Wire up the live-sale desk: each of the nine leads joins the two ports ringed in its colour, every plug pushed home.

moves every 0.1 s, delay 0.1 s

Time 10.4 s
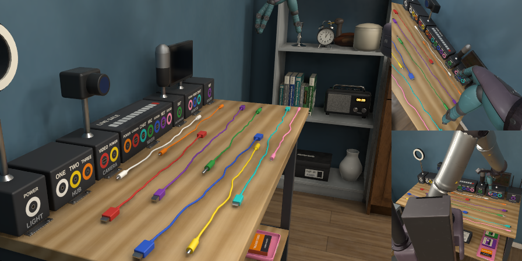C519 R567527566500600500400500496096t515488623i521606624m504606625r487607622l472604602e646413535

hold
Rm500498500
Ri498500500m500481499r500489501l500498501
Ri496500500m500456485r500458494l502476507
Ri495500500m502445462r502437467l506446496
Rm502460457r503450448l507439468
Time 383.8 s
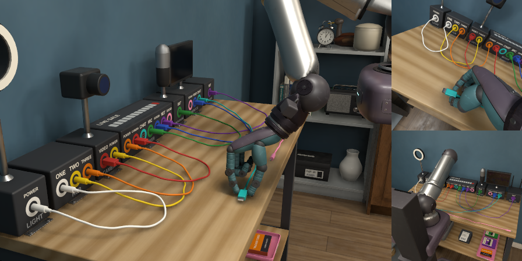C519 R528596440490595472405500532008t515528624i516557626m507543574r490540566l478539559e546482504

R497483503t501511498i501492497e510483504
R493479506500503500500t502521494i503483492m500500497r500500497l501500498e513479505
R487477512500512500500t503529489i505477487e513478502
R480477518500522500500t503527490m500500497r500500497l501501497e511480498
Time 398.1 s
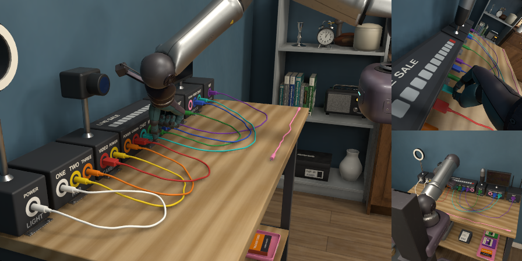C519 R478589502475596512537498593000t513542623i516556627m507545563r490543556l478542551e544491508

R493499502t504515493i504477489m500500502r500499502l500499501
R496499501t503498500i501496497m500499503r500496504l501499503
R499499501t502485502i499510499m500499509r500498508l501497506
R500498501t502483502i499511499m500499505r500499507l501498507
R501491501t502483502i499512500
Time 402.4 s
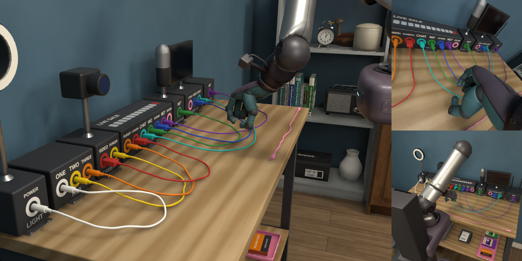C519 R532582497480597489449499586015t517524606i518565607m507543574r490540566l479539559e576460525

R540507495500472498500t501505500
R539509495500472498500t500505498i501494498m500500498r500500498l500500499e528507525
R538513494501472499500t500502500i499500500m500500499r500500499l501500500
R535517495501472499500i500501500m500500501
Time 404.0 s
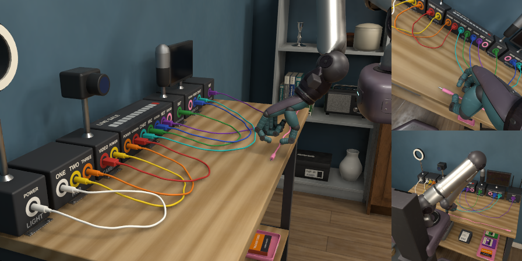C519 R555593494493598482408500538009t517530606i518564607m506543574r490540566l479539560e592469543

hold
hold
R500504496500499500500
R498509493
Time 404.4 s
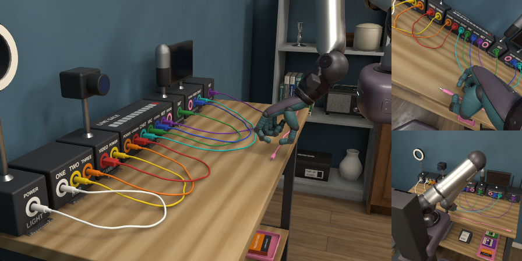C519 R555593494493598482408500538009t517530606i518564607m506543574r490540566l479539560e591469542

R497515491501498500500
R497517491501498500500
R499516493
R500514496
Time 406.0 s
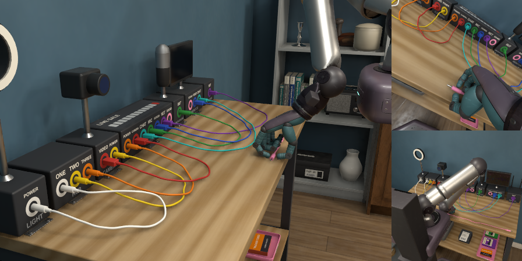C519 R554602491493598483407500536005t518532606i518562608m506543574r490540566l479539560e583482545

Ri501495500
Rt500498500i501495500
R500501500i499500500
Rt500505497i501495497m500500499r500500499l500500499
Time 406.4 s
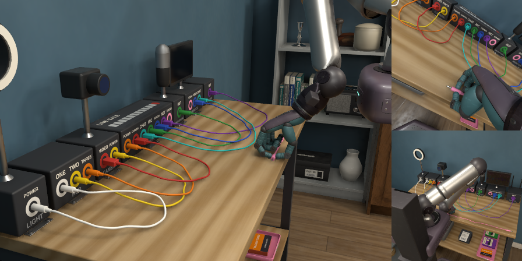C519 R554602491493598483407500536001t518534606i519556608m506543574r490540566l479539560e583482545

Rt501514493i502489493m500500497r500500497l500500497
Rt502518490i504485489
Rt502516491m500500497r500500497l501500497
Rt502515492i502485491m500500497r500500497l501501497
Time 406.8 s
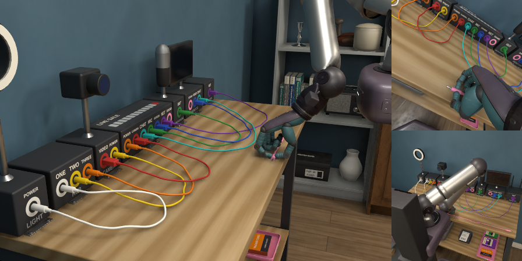C519 R553602491493598483407500536000t518536605i520555606m506543572r490540563l479539557e583482546

R501499500t501510496i502489495m500500497
Rt500506498i501493497m500500497r500500497l500500498
Rt500508496i501491495m500500497l500500498
Rt500508496i501492495m500500497r500501497l500500498
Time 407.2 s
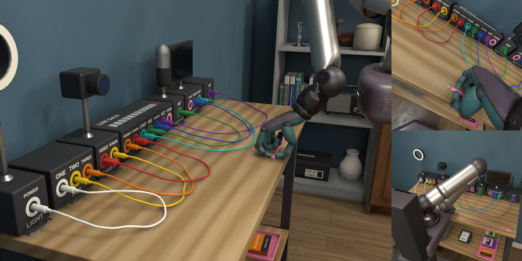C519 R554602491493598483407500536000t518536605i519554607m506543568r490540560l479540554e583482546

R501498500t501509496i502491495m500500497l500501498
R501496500t501507497i502493496m500500497r500501498
R501493499m500501498r500501499l500501499
R501490499l500501499e507490499
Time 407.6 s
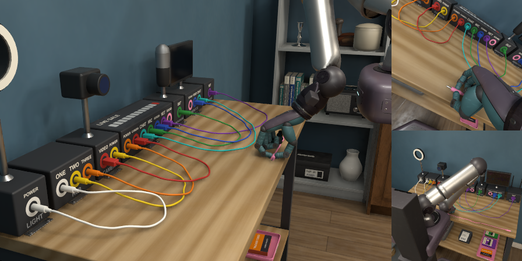C519 R554601491493598483407500536000t518536606i520555608m507543564r490541557l479540552e583481545

R498486500500501500500i500492495m500501499r499501499e507483495
R494482502499504499500
R486479506498511497500
R476476511497521494500
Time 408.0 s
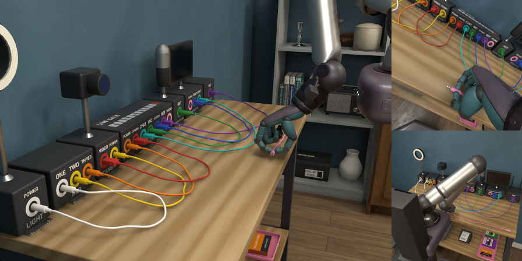C519 R553597491493598482407500537000t518536606i519555607m507545563r490542556l478541551e585476544

R466476517496530492500
R457476522494537491500
R452479526492542491500r500501500e491457449
R451482531490544491500t501509495i502491494e492468456
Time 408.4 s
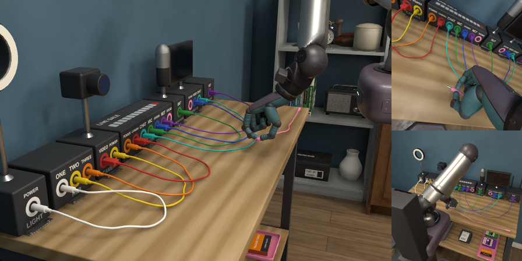C519 R543590496496598480422510562000t518536606i519554607m507545563r490542556l478541551e583460531

R453485536488544493500t501511494i502489493e493481470
R457489541487544495500t501513493i503487492e494493487
R461493546486544497500t501514492i502486490e496506505
R465498549486545498500t502516491i503484489e498517520
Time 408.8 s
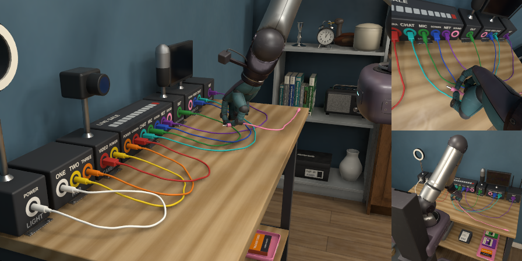C519 R529585506494596472457523588000t518536605i520554608m507545563r490543556l478541551e580452519

R468502549486544499500t502517490i503484488e498524527
R469506546487541500500t502518490i504483488
R471510540489535501500
R472513533492526502500
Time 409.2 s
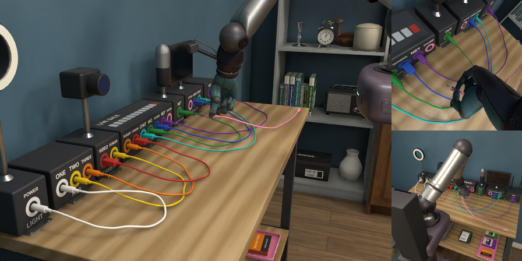C519 R514585524477590464510540591000t518537605i519554608m507545563r490543556l478541551e580458527

R471515528495517502500
R466515526t502516491i504484488r500501499l500501500
R465514522t501511494i503487492m500501499
R469510517t500507497i502491495l500501499
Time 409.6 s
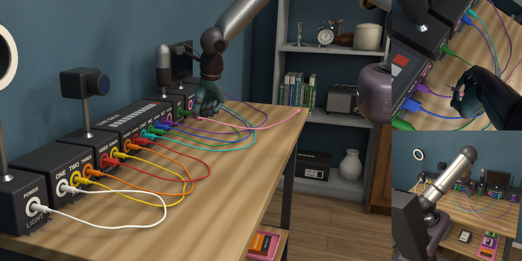C519 R505589533467587463530547583000t518537606i519554608m507545563r490543556l478541551e576469533

R478506511t500508496i502490494
R488502505i502491494
Rt501508496m500500501l500499501
hold
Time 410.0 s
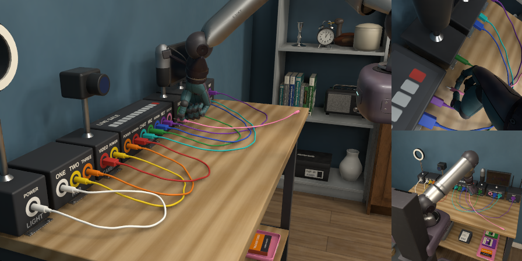C519 R494592539466587464531547583000t518536606i521554608m507546562r490543555l478543550e572476535

R501500500500501500500
hold
hold
hold
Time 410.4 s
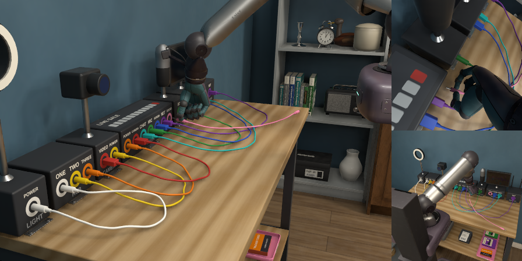C519 R494593539466587464532547582000t518536606i522554608m507546563r490543555l477542551e571476535

hold
R499499500499503498500
R498499501499506496500
R497500502498508495500
R496500503498509494500
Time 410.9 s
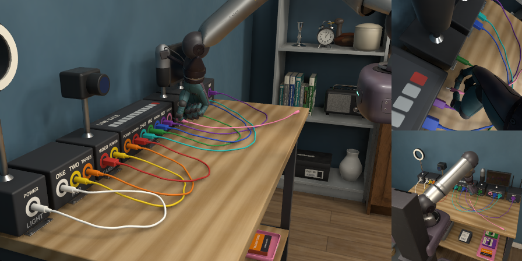C519 R494593539467587465537547581000t518536606i522554608m507546563r490543555l477542551e571477535

R497500503499507495500t503509495i499491494l501500500
R497500502499505497500
hold
Ri495491494
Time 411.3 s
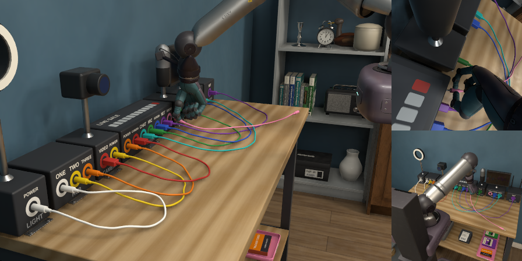C519 R492593540469588466545546577000t518536606i526553607m507546563r490543555l478542551e568480534

hold
hold
hold
hold
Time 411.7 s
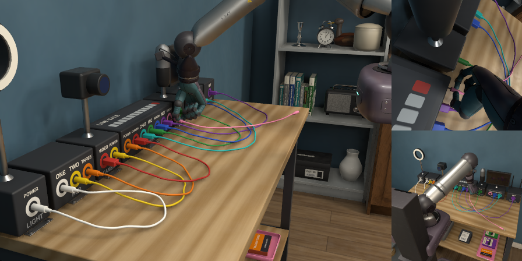C519 R492593540468588465546546576000t518536606i522554608m507546563r490543555l478542551e568480534

hold
hold
hold
hold
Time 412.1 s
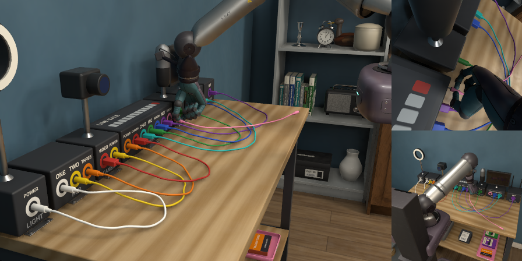C519 R492593540468588466545546576000t519536606i522554608m507546563r490543555l478542551e568480534

R501499500500501498500
R500499500499501497500
R499500500
R499500500
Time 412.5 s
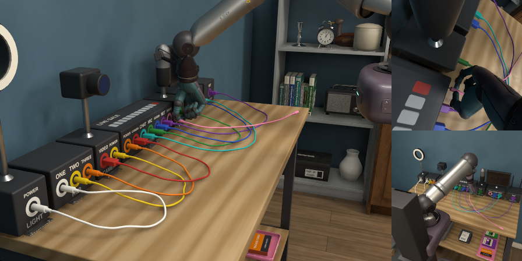C519 R492593541470589465547545576000t519536606i522554608m507546563r490543555l478542551e567481534

R498500501
R498499501
R497499501
R496499501t503510495
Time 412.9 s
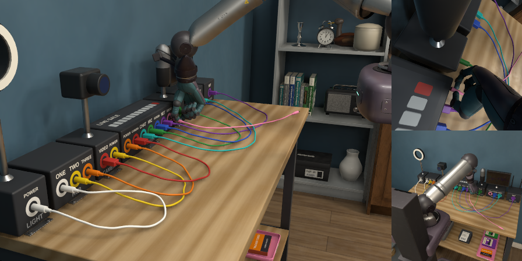C519 R492593541471589465547545575000t519536606i522554608m507546563r490543555l478542551e567482534

R496499501t504512494i499488492
R495499502t504514493i500487491
Rt505515491i501485489
Rt505517490i503484489
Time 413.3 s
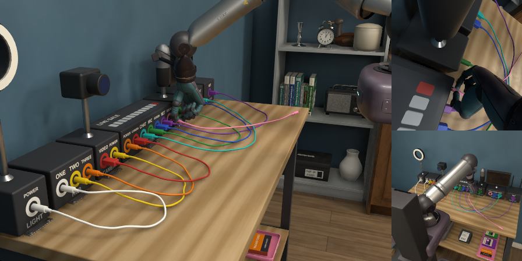C519 R491593541471589465547545575000t518536606i519554608m507546563r490543555l478542551e566482534

Rt505519489i504483488
hold
hold
R501498501
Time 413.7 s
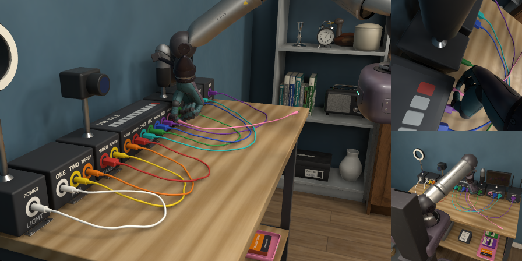C519 R491593541471589465547545575000t517536606i519555608m507546563r490543555l478542551e566483534

R503498499
R505499499
R506499498
Rt504516490i504484489
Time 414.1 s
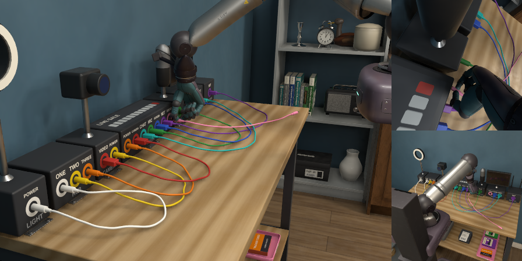C519 R491593541470589465547545576000t520537606i519554608m507546563r490543555l478542551e567482534

Rt502512494i502488493m500500499
Rt501508496i502492495l500501499
hold
Ri500491494
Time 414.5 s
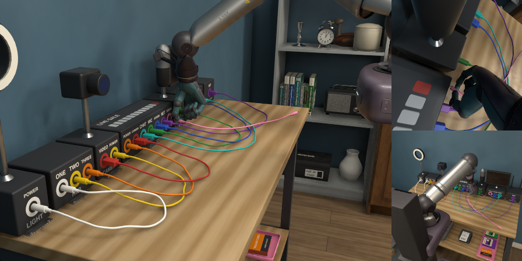C519 R492593540471589465547545575000t521536606i520554608m507546562r490543555l478542551e567481534

Rm500500501l501500501
hold
hold
R502499499
hold
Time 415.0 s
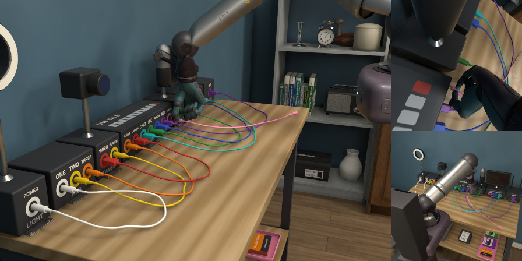C519 R492593540471589465547545575000t521536606i519554608m507546562r490544556l478542551e567481534

hold
hold
hold
Rt500508496
R501499500501498500500
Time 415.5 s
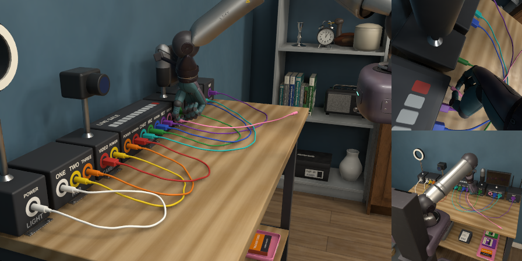C519 R493593540471589465547545575000t521536606i519554608m507546563r490544556l478542551e567481534

R500499500503491502500
R500499500504485503500
R500498500505481504500
R500498501505482504500
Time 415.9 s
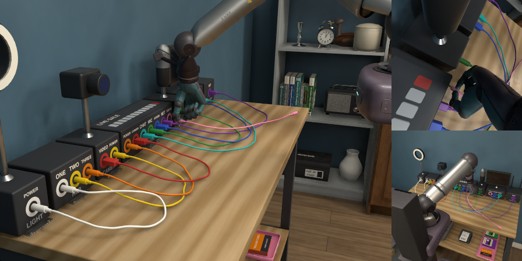C519 R492593540473589465538544581000t521536607i519554608m507546563r490544556l478542551e568480534

R500498500505486503500
R500499500503490502500
hold
hold
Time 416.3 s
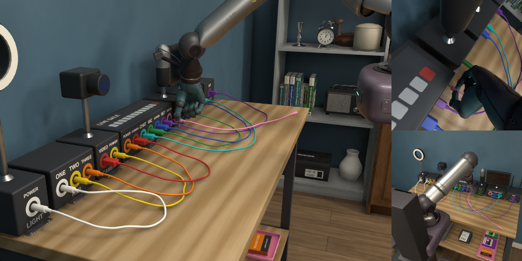C519 R492593540476590465523541588000t521536607i519554608m507546563r490544556l478542551e569478534

Rt499508496
hold
hold
hold
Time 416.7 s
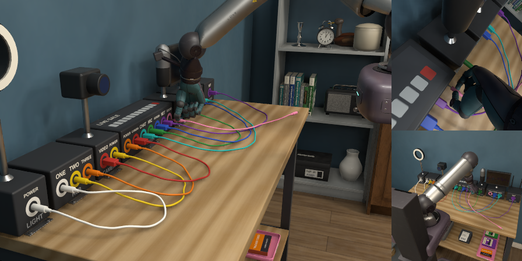C519 R492593540476590465522541589000t520536607i519554608m507546563r490544556l478542551e569478534

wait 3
R501499501
R501498502
R500498502
R499499501
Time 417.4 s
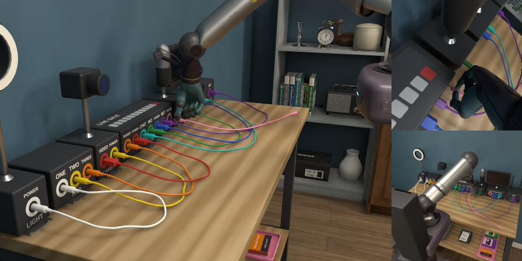C519 R492593541476590465522541589000t519536606i519554608m507546563r490544556l478542551e569478534

R498499501
R498499501
R498499501
R498500501
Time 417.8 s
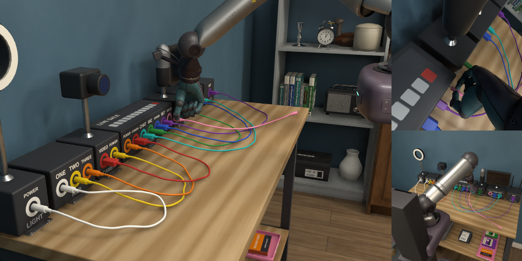C519 R492593541476590465522541589000t519536606i519554608m507546563r490544556l478542551e569479535

hold
hold
R500499500
hold
hold
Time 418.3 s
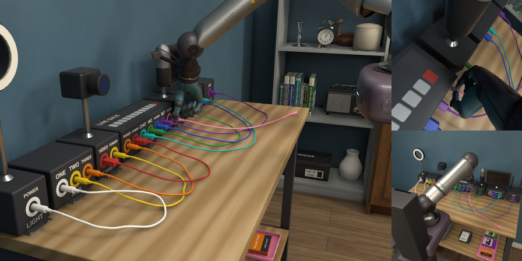C519 R491593542476590465522541589000t519536606i519554608m507546563r490544556l478542551e569479535

R498499500500501500500
R496499500501502501500
R494499501501504501500
R493499501501506501500t500510495i502489493
R493498501501507501500t500512493i503487491l500499500
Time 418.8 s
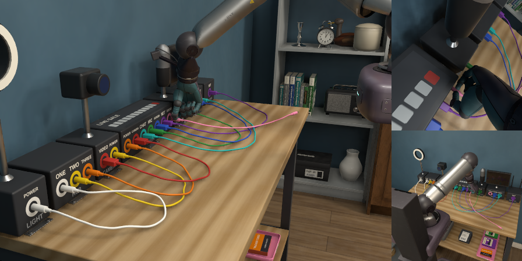C519 R490593542474590466524540588000t519536606i519554608m507546563r490544556l478542551e568480534

R493498501501507502500t501514492i503486490
R491497501501506502500t502515491i503484488
R492497501500505502500t503517490i504483487
R493497501500504501500t503518489i504482486
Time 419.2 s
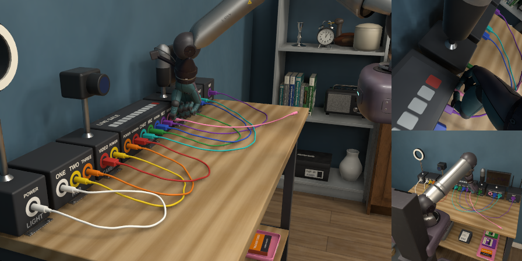C519 R488593542471590469530540587000t517537606i519554608m507546563r490544556l478542551e566480533

R495498500500502501500
hold
hold
R498498500t503513493i503486490
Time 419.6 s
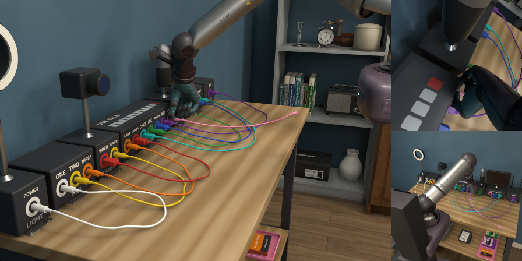C519 R487593542469590470533540585000t516537606i519555608m507546563r490544556l478542551e566481533

R500498500t501505498i501495497
R501499500t500499500i500501500e499497497
R503498500500500500500t500497500i500503500
R507492501501505499500t500495500i499505500
R514483503502511499500t501491501i499510499m500499505r500498504l501499504
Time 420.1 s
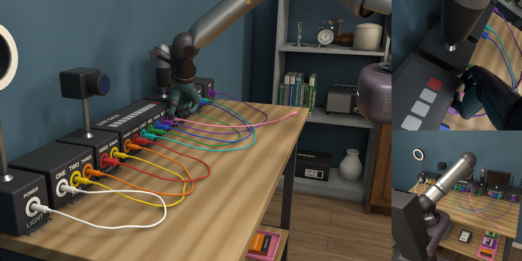C519 R487592542469590470533540585001t516535606i519556608m507546563r490544556l478542551e566480532

R530477508504520498500t501494501i499508500m500499506l500499503
R546475515505527497500t501498501i499504500m500500506r500498507l501498506
R562480522506534495500t501501500m500500506r500499504l500499503
R571485528506538494500i500499500m500499505r500500504l500500503
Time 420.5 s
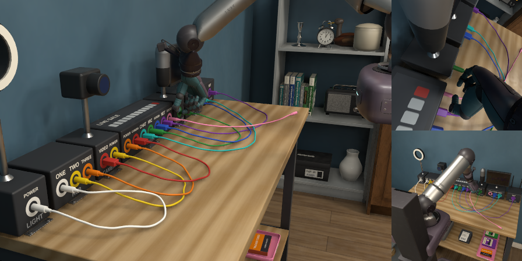C519 R495586545465591479549537579012t517528607i517565608m507545568r490541560l478540555e569472530

R576491531506540493500m500499504r500500502l500500502
R577494532506541493500r500500502
R578496533505542492500r500500502
R577498533504542491500l501500501
